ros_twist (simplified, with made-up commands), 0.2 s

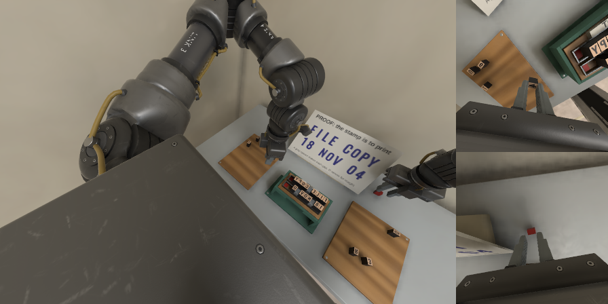R 645 -139 48, 16 3 -99, 19 -98 0, 21. L 404 197 97, 0 0 -100, -73 -68 -1, 17. Base. Camera 97 58 550, 38 45 -81, 77 -64 0

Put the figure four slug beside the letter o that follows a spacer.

right_twist: {linear: {x: 0.000, y: 0.000, z: 0.000}, angular: {x: 0.00, y: 0.00, z: 0.00}}
right_gripper: {position: 0.021}
left_twist: {linear: {x: -0.051, y: -0.219, z: 0.115}, angular: {x: 0.02, y: 0.02, z: -1.20}}
left_gripper: {position: 0.000}
cmd_vel: {linear: {x: 0.000, y: 0.000}, angular: {z: 0.00}}
